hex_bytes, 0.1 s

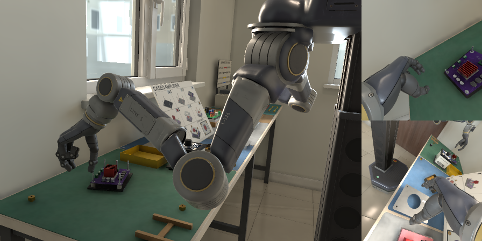R 275 320 1329, 9 100 -5, -43 0 -90, 96, tips 15 -12 123, 21 102 126, 4 106 125, -12 107 122, -28 104 102. L -244 292 744, 4 100 1, 97 -4 -23, 41, tips 15 -18 124, 23 -75 125, 7 -75 125, -10 -41 65, -22 -40 59. Base. Camera 386, 1 21 98, 100 -5 0

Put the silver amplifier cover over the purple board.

7F88028328028017E70008008008008008008008008008008008008008008008006DF7DB7F57FB7FE87191B80080080080080080080080080080080080080380880D800800800
